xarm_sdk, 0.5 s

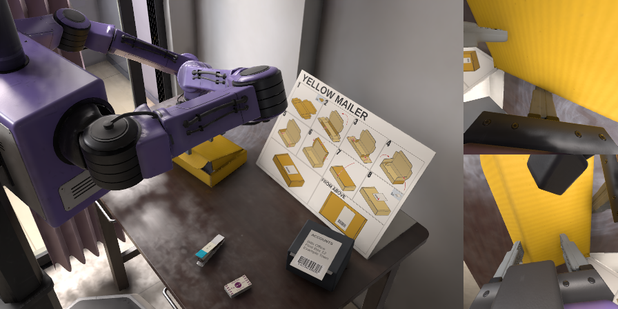R 457 -40 93, -4 0 -100, 100 -7 -4, 71. L 580 -8 37, 2 -55 -84, 11 83 -54, 0. Base. Camera -250 -766 957, 56 48 -67, 65 -76 0
right.set_servo_cartesian([456.7, -39.8, 92.6, -177.7, 0.0, 86.1])
right.set_gripper_position(645)
left.set_servo_cartesian([580.2, -8.4, 37.3, -147.0, 4.3, 175.3])
left.set_gripper_position(0)
base.move(0.0, 0.0, 0.0)

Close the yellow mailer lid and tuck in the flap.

right.set_servo_cartesian([476.7, -41.3, 80.9, -184.9, 0.1, 85.8])
right.set_gripper_position(636)
left.set_servo_cartesian([577.7, -9.9, 36.3, -147.0, 4.1, 175.3])
